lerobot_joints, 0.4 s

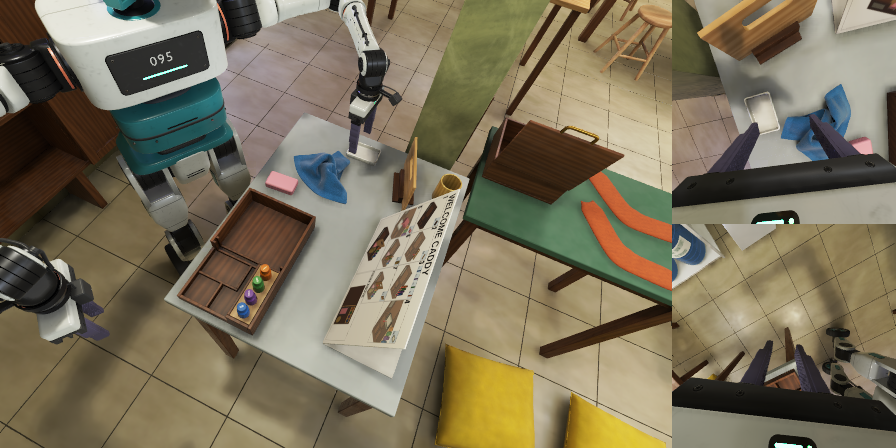R joints 104 57 -107 88 -82 86 -53, 499 -361 173, -1 0 -100, -99 14 1, 42. L joints 115 93 -120 116 85 -84 48, 350 454 124, 5 1 -100, 41 -91 1, 94. Torso joints 387. Base. Camera 897 -152 935, -36 37 -86, 59 80 10
{"right_j1.pos": 104.5, "right_j2.pos": 56.9, "right_j3.pos": -107.0, "right_j4.pos": 87.9, "right_j5.pos": -81.9, "right_j6.pos": 85.9, "right_j7.pos": -52.7, "right_grip.pos": 33, "left_j1.pos": 115.4, "left_j2.pos": 93.0, "left_j3.pos": -120.2, "left_j4.pos": 115.9, "left_j5.pos": 85.3, "left_j6.pos": -84.0, "left_j7.pos": 47.9, "left_grip.pos": 73, "t1.pos": 387.4, "forward.pos": 0.0, "left.pos": 0.0, "turn_left.pos": 0.0}

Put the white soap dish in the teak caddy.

{"right_j1.pos": 104.5, "right_j2.pos": 56.9, "right_j3.pos": -107.1, "right_j4.pos": 88.0, "right_j5.pos": -82.0, "right_j6.pos": 85.9, "right_j7.pos": -52.7, "right_grip.pos": 33, "left_j1.pos": 110.2, "left_j2.pos": 96.3, "left_j3.pos": -122.3, "left_j4.pos": 108.7, "left_j5.pos": 83.7, "left_j6.pos": -79.2, "left_j7.pos": 45.9, "left_grip.pos": 73, "t1.pos": 387.5, "forward.pos": 0.0, "left.pos": 0.0, "turn_left.pos": 0.0}
